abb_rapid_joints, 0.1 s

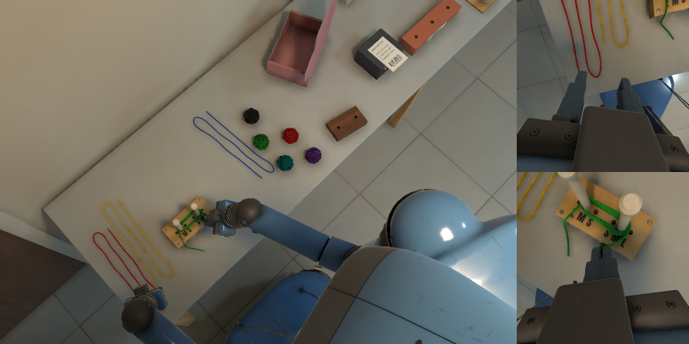R joints -18 -4 88 14 -54 -28, 480 -36 890, 42 34 -84, 65 -76 1, 2. L joints 6 -10 113 8 -90 -29, 423 221 969, 25 -11 -96, -41 -91 0, 42. Torso joints 845. Base. Camera 156 73 2366, 22 -21 -95, -69 -72 0
T_ROB_R: MoveAbsJ [-18.3,-3.8,88.2,13.9,-54.5,-27.5], vmax, fine, tool0;
T_ROB_R: g_MoveTo 2.3;
T_ROB_L: MoveAbsJ [6.0,-10.0,113.3,7.9,-89.6,-29.2], vmax, fine, tool0;
T_ROB_L: g_MoveTo 42.4;
Set_torso [845.0];
Set_base [0.0,0.0,0.0];

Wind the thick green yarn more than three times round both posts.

T_ROB_R: MoveAbsJ [-22.9,-0.3,79.3,11.6,-49.0,-22.4], vmax, fine, tool0;
T_ROB_R: g_MoveTo 0.4;
T_ROB_L: MoveAbsJ [5.9,-10.2,113.6,7.9,-89.6,-29.1], vmax, fine, tool0;
Set_base [0.2,0.0,0.0];
